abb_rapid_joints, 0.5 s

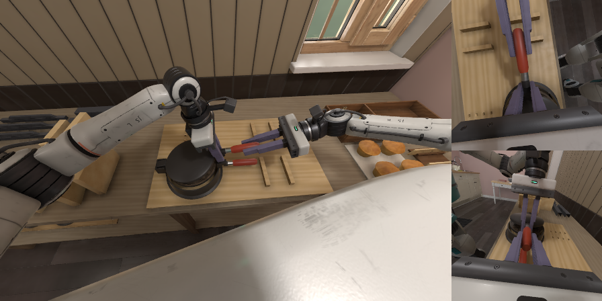R joints 37 83 -65 113 -22 40 -102, 394 -182 148, 23 91 -34, 97 -25 0, 24. L joints 71 5 -73 87 -103 90 -27, 415 -97 116, -6 -25 -97, -97 25 0, 18. Torso joints 374. Base. Head -19 54. Camera 139 -24 534, 56 -19 -81, -32 -95 0
T_ROB_R: MoveAbsJ [37.0,82.8,-64.8,113.1,-22.0,40.3,-101.6], vmax, fine, tool0;
T_ROB_R: g_MoveTo 23.9;
T_ROB_L: MoveAbsJ [71.1,5.0,-73.1,86.9,-103.3,89.9,-26.8], vmax, fine, tool0;
T_ROB_L: g_MoveTo 18.5;
Set_torso [374.4];
Set_base [0.0,0.0,0.0];
Set_head [-18.9,54.0];

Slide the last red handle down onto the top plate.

T_ROB_R: MoveAbsJ [36.2,82.4,-64.8,112.4,-20.8,40.6,-103.4], vmax, fine, tool0;
T_ROB_R: g_MoveTo 0.0;
T_ROB_L: MoveAbsJ [71.6,5.2,-72.7,87.0,-102.8,90.5,-26.8], vmax, fine, tool0;
T_ROB_L: g_MoveTo 39.5;
